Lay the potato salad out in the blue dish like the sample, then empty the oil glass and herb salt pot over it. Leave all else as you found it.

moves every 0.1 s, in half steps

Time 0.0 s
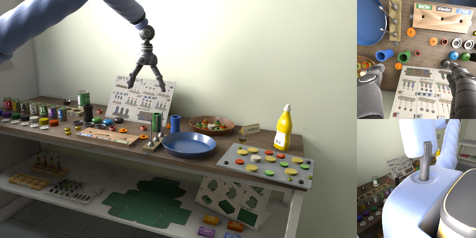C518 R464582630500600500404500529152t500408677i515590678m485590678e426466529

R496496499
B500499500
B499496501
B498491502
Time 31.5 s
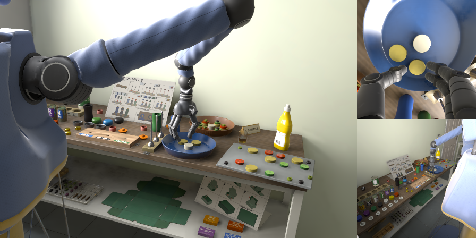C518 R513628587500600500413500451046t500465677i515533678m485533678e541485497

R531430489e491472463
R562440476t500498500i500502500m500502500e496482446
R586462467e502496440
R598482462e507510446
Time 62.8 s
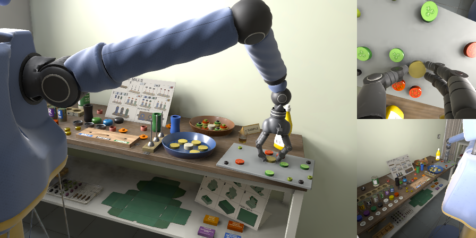C518 R606632544500600500402500519039t500469677i515529678m485530679e545495464

R497484497
R497466497
R496442499500502500500
R487428500500504500500
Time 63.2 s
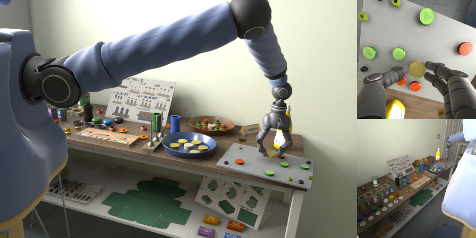C518 R606624545500600501402500520039t500469677i515529678m485530679e544492464

R455434504500508500500
R417452509500510500500
R393472512497508501500
R384486514497508501500
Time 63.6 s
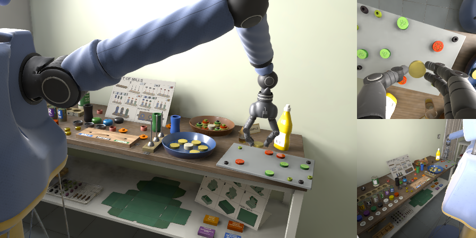C518 R589616547501600500403501526038t500469677i515529678m485530679e540485458

R384494516499508502500
R384498516501508503500
R383498513499508502500
R383496513499508502500
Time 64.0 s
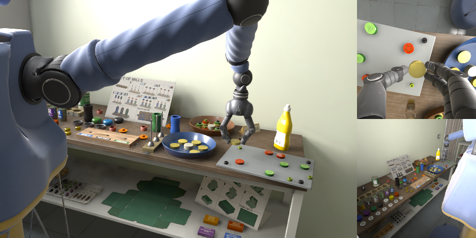C518 R565616550501600500405501532038t500469677i515529678m485530679e538484454

R382498515499508502500e504506501
R382498515501506503500e505508506
R382498515499506504500
R382498515499508504500
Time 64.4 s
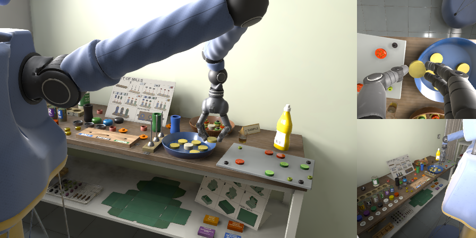C518 R540616554501600500407501537038t500469677i515529678m485530679e539484454

R384500516499508502500
R386502514501508503500
R391510514501508503500
R402520511499508502500
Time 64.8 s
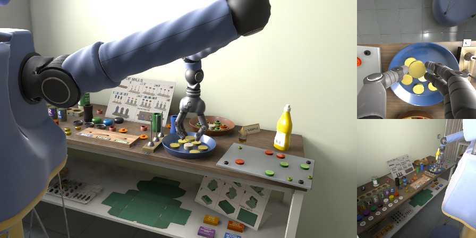C518 R517618557501600500409501542038t500469677i515529678m485530679e542490459

R429530507499506502500
R456534505499506502500
R480522502
R492508499
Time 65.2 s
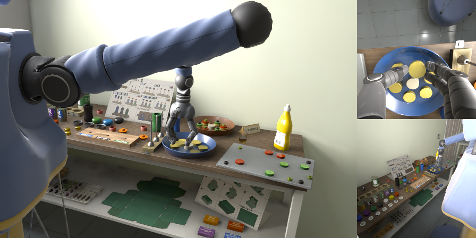C518 R509624558500600499411500546038t500469677i515529678m485530679e546498465

R496498499
hold
hold
hold
R496514499
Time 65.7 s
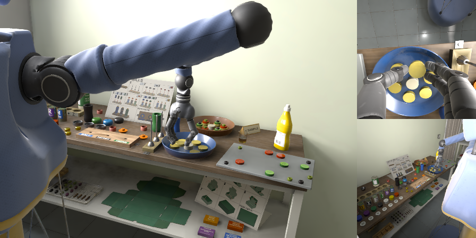C518 R509624558500600499411500545038t500469677i515529678m485530679e546498465

R496528499502500501500
R496536499
R496532501e508522507
R494524500
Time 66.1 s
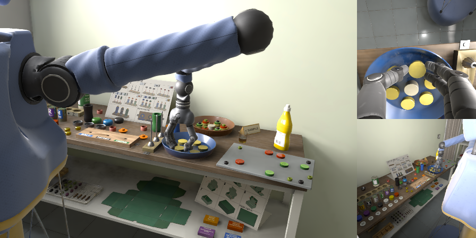C518 R509631558499600500411499545038t500469677i515529678m485530679e548503467

R496514499t500503499i500498500m500497499
R498504499t500501500i500499500m500499500
R498500499t500499500i500501500m500501500
Rt500498500i500502500m500502500
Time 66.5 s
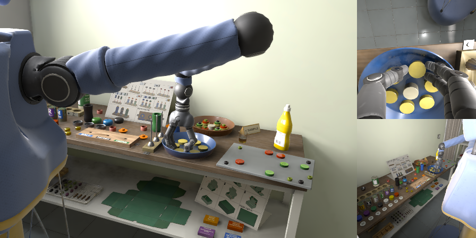C518 R509633558499600500411499545040t500468677i515530678m485531679e549504467

Rt500497500i500504500m500504500
Rt500497500
Ri500502500m500502500
hold
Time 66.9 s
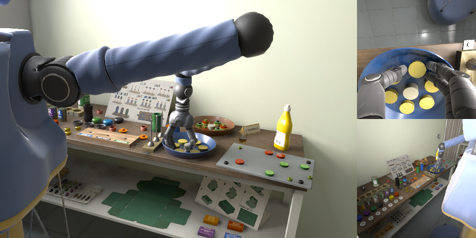C518 R509633558499600500411499545047t500465677i515533678m485534679e549504467

R498486499m500499500
R499472497
R497452497
R499440497
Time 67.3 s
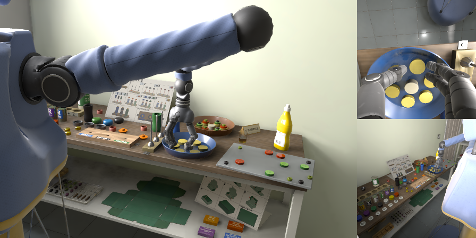C518 R509627558500600500411500545046t500465677i515533678m485534679e547500466

R513432493
R528434486500498500500t500500499m500500499
R538452479500496500500
R540476479
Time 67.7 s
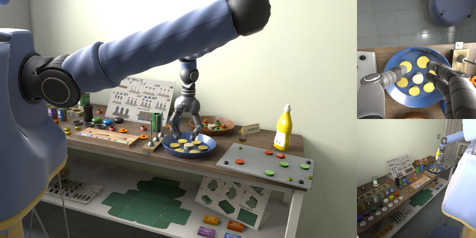C518 R515616555500600501410499544046t500465676i515533678m485533678e542490458

R528492486
hold
hold
hold
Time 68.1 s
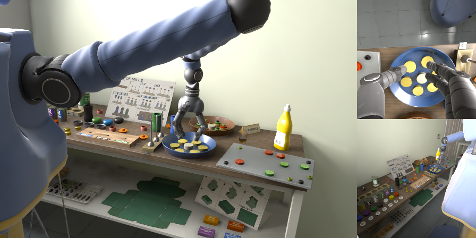C518 R518616554499600500410499544046t500465676i515533678m485534678e541488456

hold
hold
Rt500497501i500503500m500503501
Rt500485505i500517504m500516504
Rt500463505i500537504m500536504
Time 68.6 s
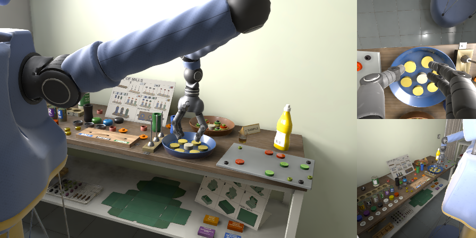C518 R517616554500600500410499544066t500455680i515544681m485543681e541488456

Rt500455501i500543501m500543501
Rt500460495i500539496m500539496
Rt500478495i500524495
Rt500489497m500512497
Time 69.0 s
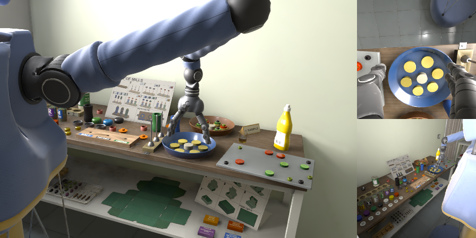C518 R517616554500600500410499544152t500410677i515588679m485587679e541488456

hold
Rt500499499
R504496495500498500500t500509500i500492500m500491500
R516496490t500512500i500488500m500488500
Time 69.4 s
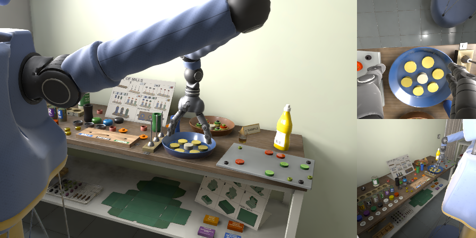C518 R518616553499600500410499543149t500413677i515585679m485585679e541488456

R533496483500498500500t500511500i500489500m500489500
R548498473501496498500t500509499i500490499m500490499
R565496466501496498500t500507499i500489499m500489499
R578496458500496500500t500506500i500489500m500489500
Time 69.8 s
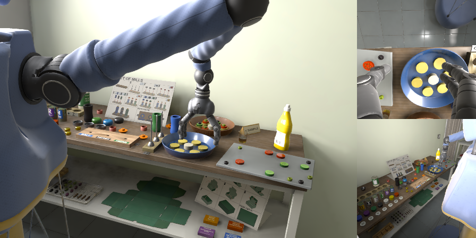C518 R530616548500600500409500541122t500425677i515570678m485570678e538484450

R588496454500494500500t500506500i500488500m500488500
R593496452501494498500t500507500i500487500m500487500
R595496452501494498500t500508500i500488500m500488500
R595496452501494498500t500508500i500488500m500488500e483480482
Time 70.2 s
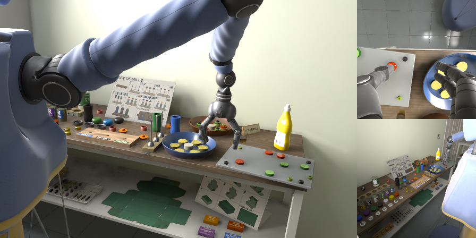C518 R550616538499600500407499537099t500434677i515556678m485555678e533479442

R595496451501494498500t500509500i500488498m500488498
R595496451499494497500t500509500i500488493m500488493
R593496452499494497500t500509500i500488488m500488487
R595496452501494498500t500510500i500487485m500488485
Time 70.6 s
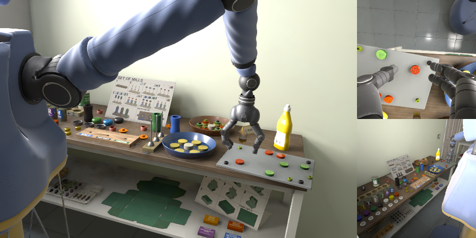C518 R571616527499600500405499532072t500445677i515539668m485539668e530475440

R595500451501496498500t500510498i500489489m500489489
R594506450501494498500t500511491i500497494m500497495
R585518456499494497500t500512486i500498499m500498499
R575532461499494496500t500512485i500498500m500498500
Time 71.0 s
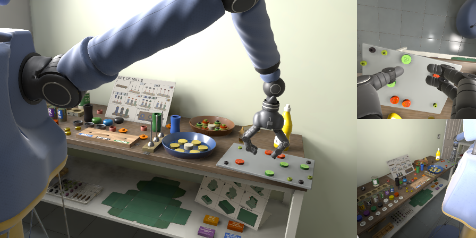C518 R590619518499600500404499528049t500460666i515532660m485532660e531476440

R555542471499494496500t500511490
R531544482501496498500t500502502i500498499m500498499
R511534493501498498500t500495504i500499500m500499500
R501516498501498498500t500499498
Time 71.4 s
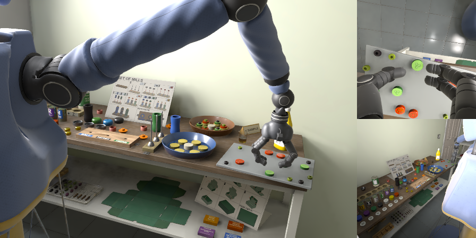C518 R597627514500600500403500526044t500463663i515530660m485530660e534481442

Rt500503495
Rt500505496
hold
Rt500502500
hold
